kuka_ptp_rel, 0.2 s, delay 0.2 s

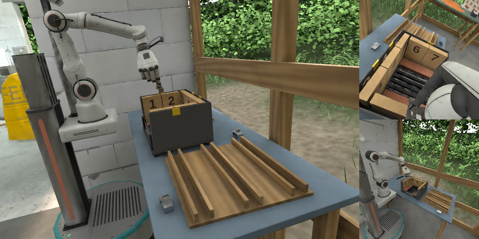R joints 0 -15 125 -50 80 86, 458 -82 276, 18 20 -96, -10 -97 -22, 0, tips 21 57 176, 24 75 178, 9 64 89, -15 61 79, -31 60 72. Torso joints 470. Base. Camera 270 -1323 475, 21 92 -32, 96 -26 -11

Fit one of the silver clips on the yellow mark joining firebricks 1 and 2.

PTP_REL {A1 -0.54, A2 1.77, A3 -0.90, A4 -0.96, A5 1.80, A6 1.12}
SET_thumb({thumb_x 1.3, thumb_y 0.0, thumb_z 0.0})
